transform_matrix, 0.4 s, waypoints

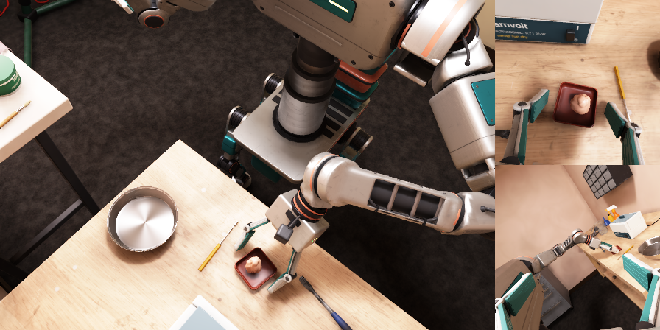R 375 -240 1183, 21 97 -7, 89 -22 -40, 144. L 627 254 907, 56 -12 -82, -21 -98 0, 100. Camera 842 351 1744, -40 -28 -87, -63 77 5
right matrix: 0.401 0.891 0.214 0.375 -0.022 -0.224 0.974 -0.240 0.916 -0.395 -0.070 1.183; gripper: 0.144
left matrix: 0.802 -0.208 0.560 0.627 -0.172 -0.978 -0.117 0.254 0.572 -0.002 -0.820 0.907; gripper: 0.100

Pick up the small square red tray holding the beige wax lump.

left matrix: 0.802 -0.207 0.561 0.627 -0.171 -0.978 -0.117 0.254 0.573 -0.002 -0.820 0.905; gripper: 0.060
